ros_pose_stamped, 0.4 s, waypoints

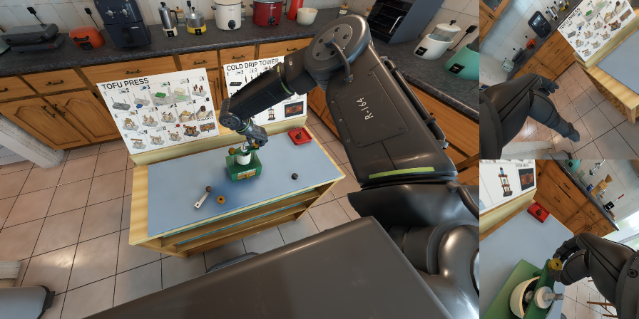R 516 -210 967, 0 0 -100, -11 -99 0, 18, tips 13 24 104, 20 55 105, 5 54 105, -8 36 47, -18 35 43. L 326 489 1186, 0 0 -100, -100 0 0, 81, tips 13 10 103, 18 -89 104, 3 -89 105, -11 -90 102, -24 -88 86. Base. Head -17 54. Camera 122 -20 1464, 56 -17 -81, -29 -96 0
right_pose: {position: {x: 0.5158, y: -0.2097, z: 0.9670}, orientation: {x: -0.999, y: 0.054, z: 0.000, w: 0.001}}
right_gripper: {position: 0.0182}
right_thumb: {thumb_x: 0.0129, thumb_y: 0.0236, thumb_z: 0.1041}
right_index: {index_x: 0.0198, index_y: 0.0547, index_z: 0.1051}
right_middle: {middle_x: 0.0048, middle_y: 0.0541, middle_z: 0.1050}
right_ring: {ring_x: -0.0082, ring_y: 0.0356, ring_z: 0.0471}
right_little: {little_x: -0.0183, little_y: 0.0348, little_z: 0.0427}
left_pose: {position: {x: 0.3255, y: 0.4888, z: 1.1860}, orientation: {x: 0.707, y: -0.707, z: 0.000, w: 0.001}}
left_gripper: {position: 0.0806}
left_thumb: {thumb_x: 0.0126, thumb_y: 0.0103, thumb_z: 0.1033}
left_index: {index_x: 0.0178, index_y: -0.0890, index_z: 0.1043}
left_middle: {middle_x: 0.0034, middle_y: -0.0895, middle_z: 0.1053}
left_ring: {ring_x: -0.0106, ring_y: -0.0901, ring_z: 0.1021}
left_little: {little_x: -0.0237, little_y: -0.0878, little_z: 0.0858}
base: {forward: 0.0000, left: 0.0000, turn_left: 0.000}
head: {pan: -0.299, tilt: 0.949}

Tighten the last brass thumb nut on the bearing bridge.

right_pose: {position: {x: 0.5153, y: -0.2109, z: 0.9697}, orientation: {x: -0.999, y: -0.034, z: 0.001, w: 0.001}}
right_gripper: {position: 0.0216}
right_thumb: {thumb_x: 0.0127, thumb_y: 0.0213, thumb_z: 0.1045}
right_index: {index_x: 0.0197, index_y: 0.0570, index_z: 0.1050}
right_middle: {middle_x: 0.0047, middle_y: 0.0563, middle_z: 0.1051}
right_ring: {ring_x: -0.0082, ring_y: 0.0347, ring_z: 0.0471}
right_little: {little_x: -0.0180, little_y: 0.0348, little_z: 0.0426}
left_pose: {position: {x: 0.3255, y: 0.4889, z: 1.1858}, orientation: {x: 0.707, y: -0.707, z: 0.000, w: 0.001}}
base: {forward: 0.0001, left: 0.0000, turn_left: 0.000}
